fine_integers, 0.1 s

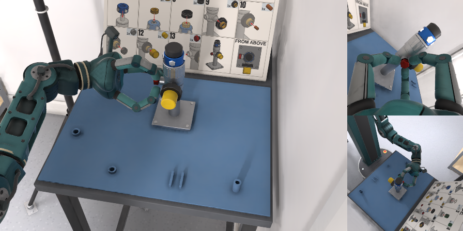R 553 -201 100, 4 -100 1, -96 -4 28, 20, tips 0 -19 135, 16 9 135, -16 9 135. Base. Camera 14 -358 613, 65 16 -74, 23 -97 -1
55267,-20078,10026,13531,-9656,10288,2041,0,-1947,13513,1562,902,13528,-1559,900,13542,0,0,0

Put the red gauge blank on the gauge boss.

55382,-19957,10123,14765,-6465,7224,2554,0,-2236,13535,1716,997,13535,-1717,997,13551,-6,-1,-1
